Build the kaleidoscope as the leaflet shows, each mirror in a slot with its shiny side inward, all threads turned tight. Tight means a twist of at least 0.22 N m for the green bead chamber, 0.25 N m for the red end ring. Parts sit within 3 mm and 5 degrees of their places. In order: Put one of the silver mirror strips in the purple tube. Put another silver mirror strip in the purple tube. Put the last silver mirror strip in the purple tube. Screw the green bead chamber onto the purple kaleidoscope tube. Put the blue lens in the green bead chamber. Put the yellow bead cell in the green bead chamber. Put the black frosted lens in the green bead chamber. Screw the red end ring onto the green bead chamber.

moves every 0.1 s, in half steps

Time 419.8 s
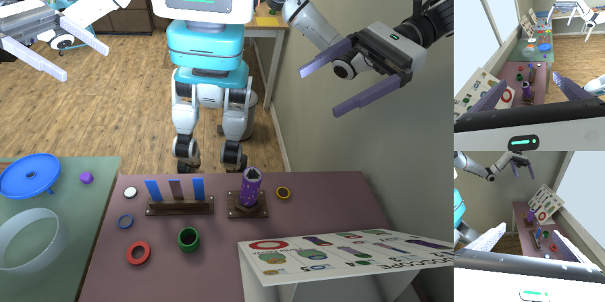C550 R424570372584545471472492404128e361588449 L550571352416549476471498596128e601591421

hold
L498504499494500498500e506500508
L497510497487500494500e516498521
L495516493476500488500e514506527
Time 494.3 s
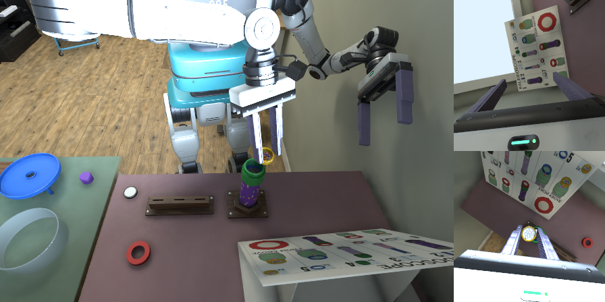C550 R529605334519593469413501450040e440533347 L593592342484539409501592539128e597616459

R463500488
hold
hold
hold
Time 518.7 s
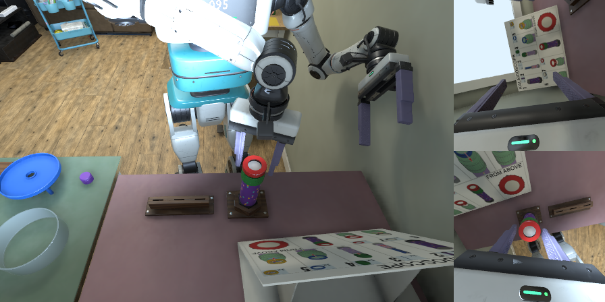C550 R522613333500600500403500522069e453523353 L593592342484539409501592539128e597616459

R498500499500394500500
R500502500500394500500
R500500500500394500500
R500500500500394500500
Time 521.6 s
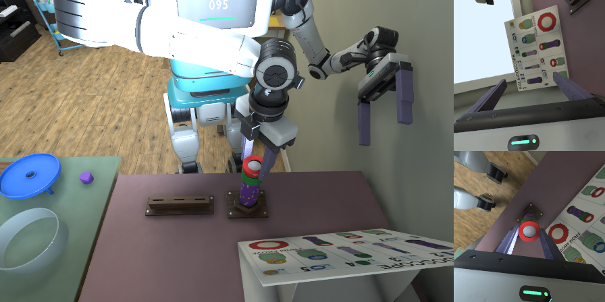C550 R522613333500600500550500413057e449535348 L593592342484539409501592539128e597616459

R500500500500600500500
R500500500500602500500
R500500500500602500500
R500500500500600500500
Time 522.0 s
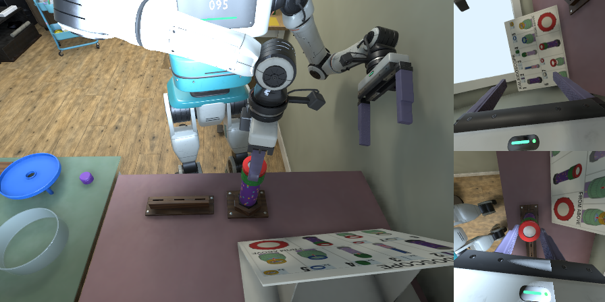C550 R522613333500600500475500403057e449532349 L593592342484539409501592539128e597616459

R500500500500600500500e508476509
R500500500500602500500
R501500498500602500500
R501500498499600502500
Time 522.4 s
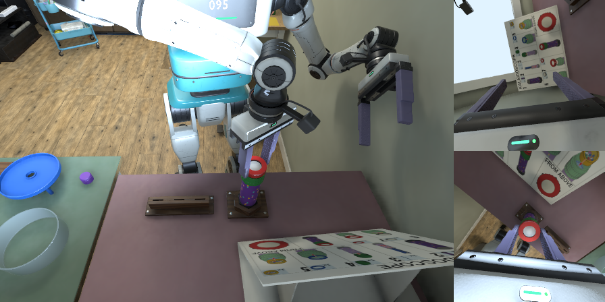C550 R522614333500600500415500448057e451528350 L593592342484539409501592539128e597616459

R500500500500600500500
R500500500500602500500
R500500500500602500500
R500500500500602500500
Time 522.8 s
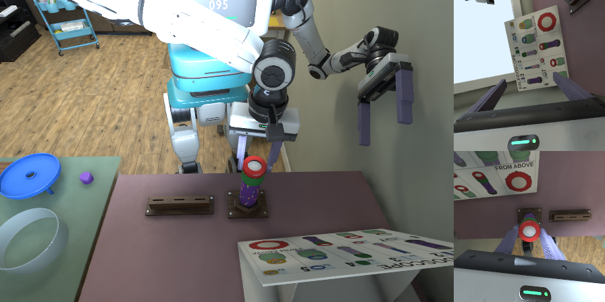C550 R522614333500600500401500513057e452524352 L593592342484539409501592539128e597616459

R500500500500600500500
R500500500499600502500
R500500500500602500500e517476517
R500500500500602500500
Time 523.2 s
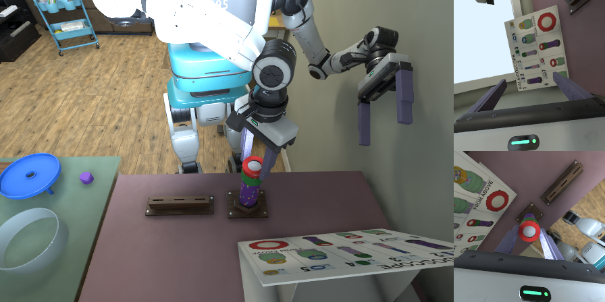C550 R522614333500600500446500584057e455520355 L593592342484539409501592539128e597616459

R500500500500594500500
R500500500500558500500
hold
hold
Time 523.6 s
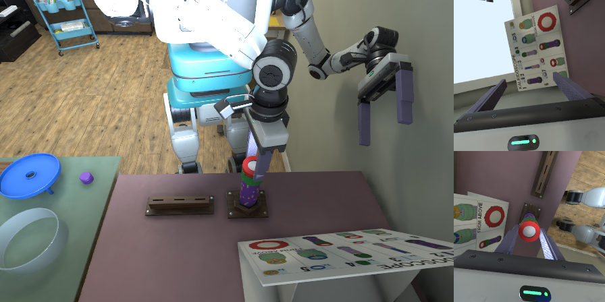C550 R522614333500600500479500598057e457517358 L593592342484539409501592539128e597616459

R500500500500500500500
hold
R500500500500500500512
hold
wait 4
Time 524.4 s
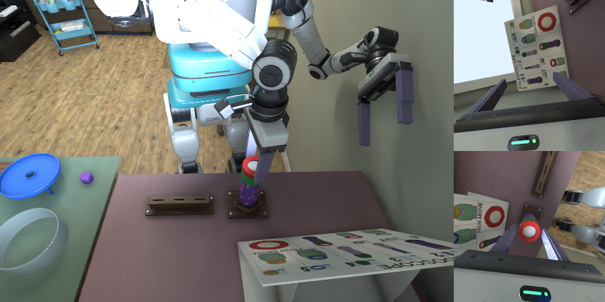C550 R522614333500600500479500598068e457517358 L593592342484539409501592539128e597616459

R500500500500492500500
R500500500500458500500
R500500500500420500500
R500500500500402500500
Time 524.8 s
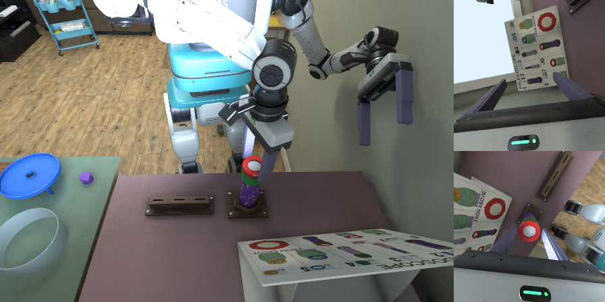C550 R522614333500600500449500586069e455519356 L593592342484539409501592539128e597616459

R500500500500400500500
R500500500500400500500
R500500500500398500500
R501500498500398500500
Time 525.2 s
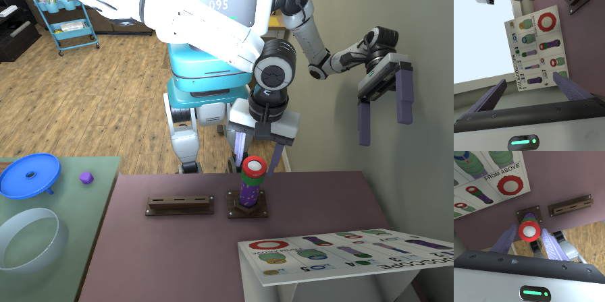C550 R522614333500600500403500526069e453524353 L593592342484539409501592539128e597616459

R500502500500400500500
R500502500500400500500e494514492
R500500500500400500500
R500498500500400500500
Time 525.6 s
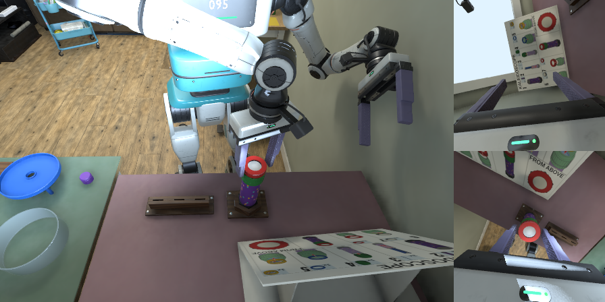C550 R522614333500600500412500452069e451528351 L593592342484539409501592539128e597615459

R500500500500400500500
R500500500500398500500
R500502500500398500500
R500500500500400500500
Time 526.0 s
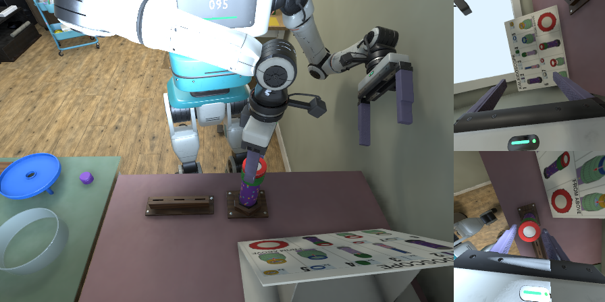C550 R522614333500600500471500404069e450532349 L593592342484539409501592539128e597615459

R500500500500400500500
R500500500500400500500e497510497
R500500500500400500500
R500500500500400500500
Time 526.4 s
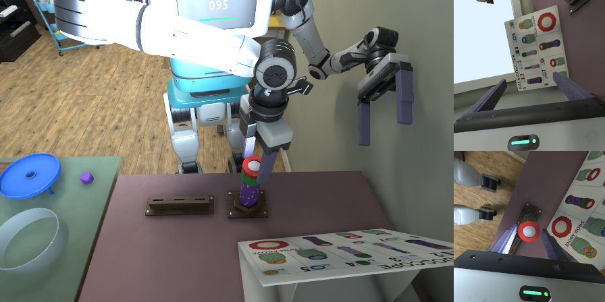C550 R522614333500600500546500411069e449535348 L593592342484539409501592539128e597616459

R500502500502398501500
R500500500502398501500
R500500500500406500500
R500500500500442500500
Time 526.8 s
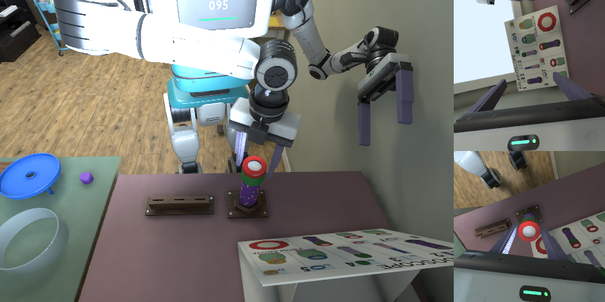C550 R522614333500600500594500467069e448538347 L593592342484539409501592539128e597616459

hold
hold
R500500500500500500482
hold
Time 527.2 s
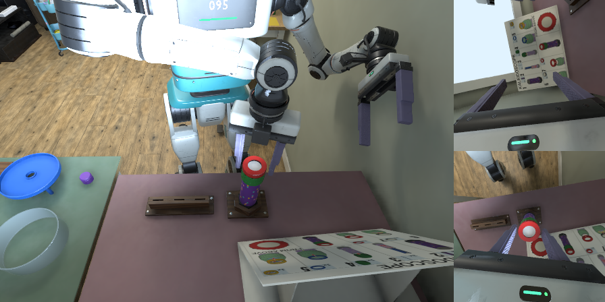C550 R522614333500600500597500475068e448539347 L593592342484539409501592539128e597616459

hold
hold
hold
hold
R500500500500508500500
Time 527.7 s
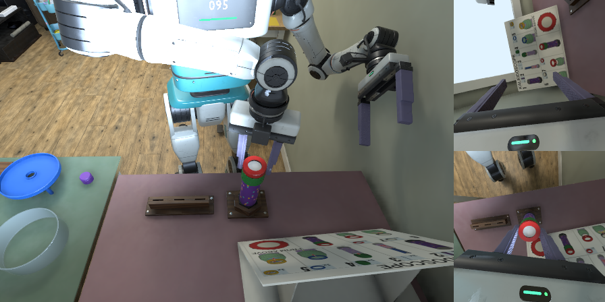C550 R522614333500600500597500474057e448539347 L593592342484539409501592539128e597616459

R500500500500544500490e500488503
R500500500500582500500
R500500500500598500500
R500500500500600500500
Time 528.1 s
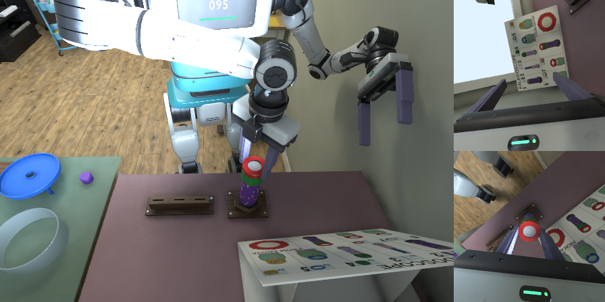C550 R522614333500600500572500430057e449536347 L593592342484539409501592539128e597616459

R500500500500600500500
R500500500500602500500e503482505
R500500500500602500500
R500500500500602500500
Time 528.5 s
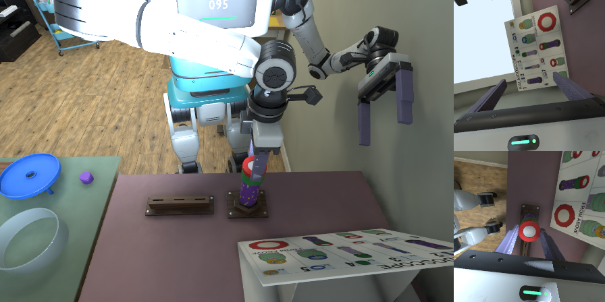C550 R522614333500600500493500400057e449533348 L593592342484539409501592539128e597615459

R500500500500600500500
R500500500500600500500
R500500500500602500500
R500500500500602500500e508478509
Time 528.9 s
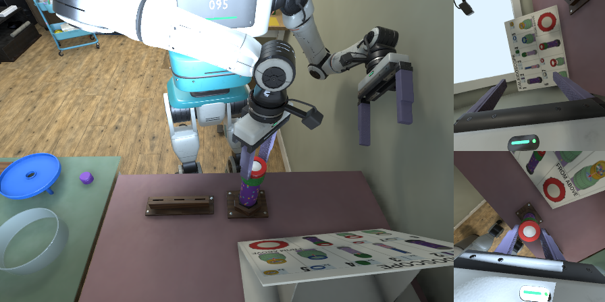C550 R522614333500600500425500433057e450530349 L593592342484539409501592539128e597616459

R500500500500600500500
R500500500500600500500
R500500500500602500500
R500500500500602500500
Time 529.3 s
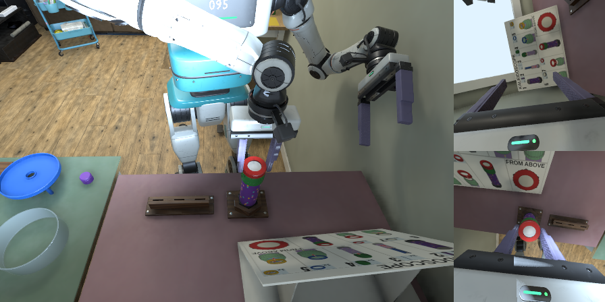C550 R522614333500600500400500495057e452526351 L593592342484539409501592539128e597616459

R501500498500600500500
R501500498500600500500e514476514
R500500500500602500500
R500500500499604502500
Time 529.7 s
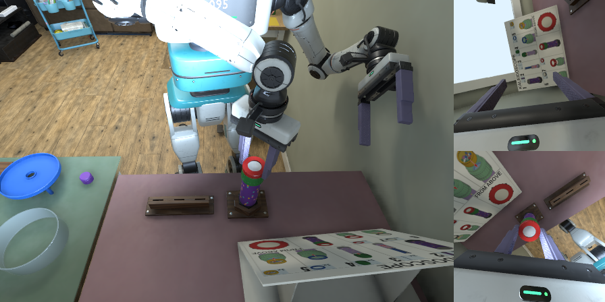C550 R522614333500600500430500571057e454521354 L593592342484539409501592539128e597615459

R498500499500606500500
R500500500500600500490
R501500498500564500500
R501500498500524500490
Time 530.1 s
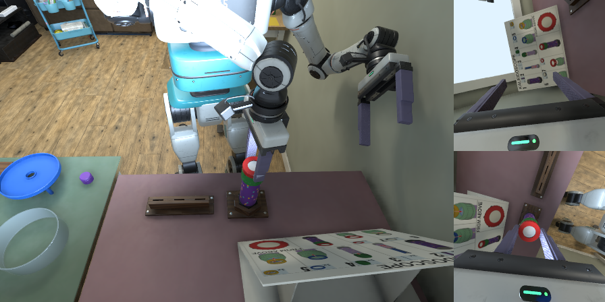C550 R522614333500600500477500597057e457518357 L593592342484539409501592539128e597615459

R500500500500506500490
hold
hold
hold
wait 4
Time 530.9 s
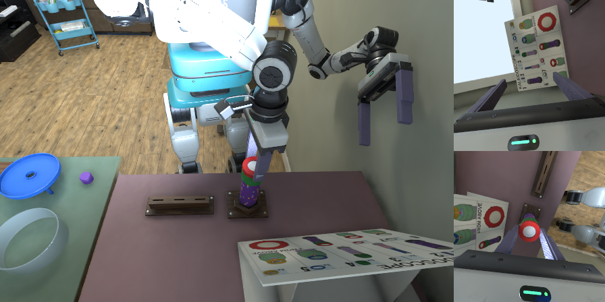C550 R522614333500600500479500598057e457518357 L593592342484539409501592539128e597615459

R500500500500514500500
R500500500500534500500
R500500500500536500500
R501500498500522500500
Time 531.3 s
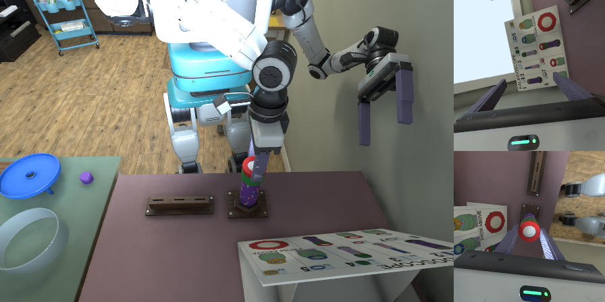C550 R522614333500600500495500600058e457517358 L593592342484539409501592539128e597615459

hold
R500500500500506500500
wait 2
R500500500500504500515
hold
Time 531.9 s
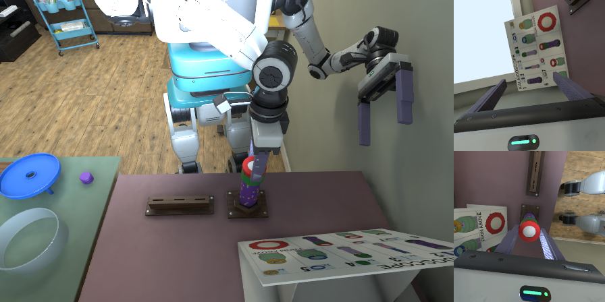C550 R522614333500600500498500600057e458517358 L593592342484539409501592539128e597615459

hold
hold
hold
hold
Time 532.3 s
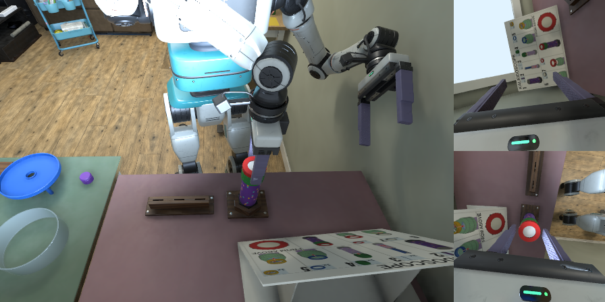C550 R522614333500600500499500600072e458517358 L593592342484539409501592539128e597615459

hold
hold
R498488499
R497474495498498499504
R490458487493490496500
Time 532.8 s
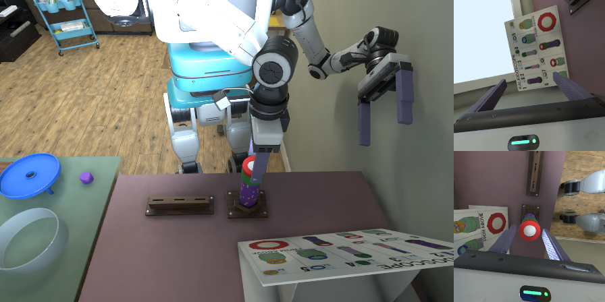C550 R521611332501600500499500600072e457515359 L593592342484539409501592539128e597615459

R481450476487480494511
R470456461481472492500
R462466452476464488519
R458474447472460490500
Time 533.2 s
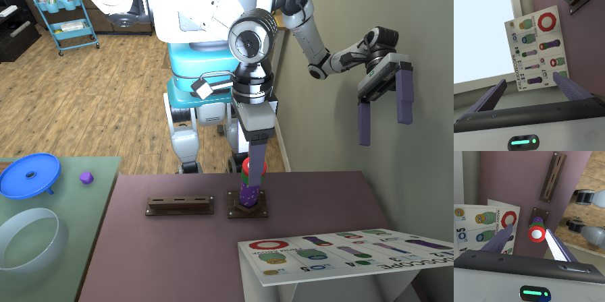C550 R515602324509599486479515597091e445508360 L593592342484539409501592539128e597615460

R457478446470460493506
R459482450470462496500
R463482453473466495503e430504499
R473486464478474498500e440516494
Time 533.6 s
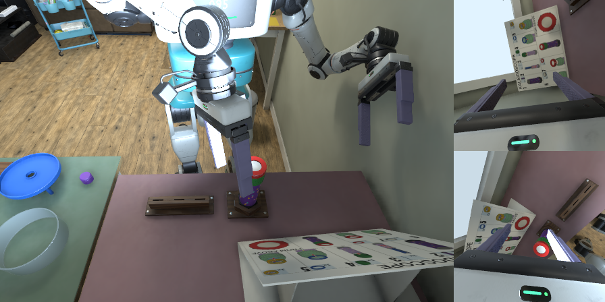C550 R507597313520593469454537580100e429506361 L593592342484539409501592539128e597616459

R482492477487484500500e463514495
R492496491494494500500e484506497
R498498499497498500500
hold
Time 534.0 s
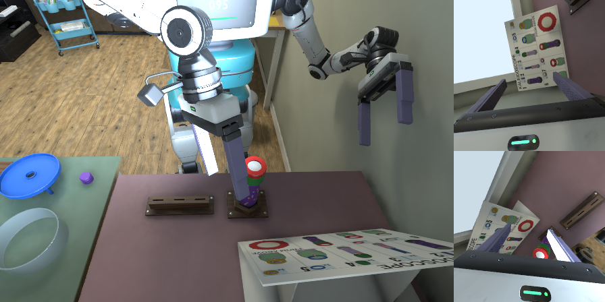C550 R504596310523591465448542574100e424508360 L593592342484539409501592539128e597616459

hold
hold
hold
hold
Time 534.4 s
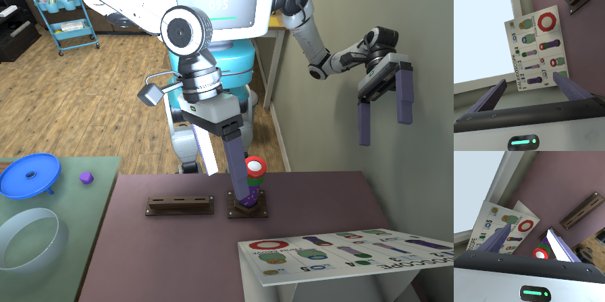C550 R504596310523591465448542574100e424508360 L593592342484539409501592539128e597616459

hold
hold
hold
hold
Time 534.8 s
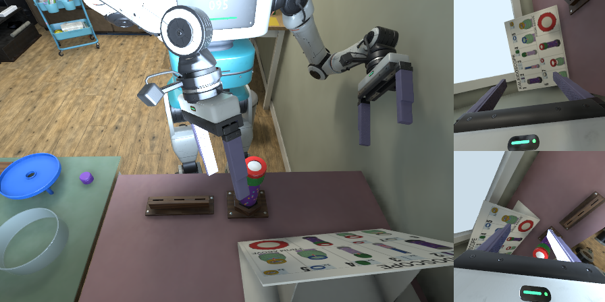C550 R504596310523591465448542574100e424508360 L593592342484539409501592539128e597616459

done
